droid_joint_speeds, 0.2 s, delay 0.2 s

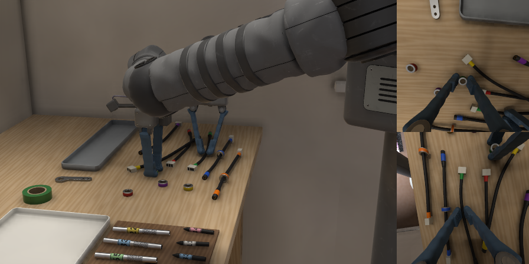R joints 81 31 -105 75 -98 76 -97, 576 -145 795, -11 24 -97, 90 43 0, 6. L joints 67 10 -78 63 99 -105 104, 607 31 794, 0 0 -100, 34 -94 0, 20. Camera -199 946 1295, 56 -76 -32, -81 -59 -1

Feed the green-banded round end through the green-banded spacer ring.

[0.18, 0.08, 0.01, 0.18, 0.00, 0.13, 0.05, 1.00, 0.07, 0.23, 0.07, 0.46, 0.12, -0.05, 0.19, 1.00]
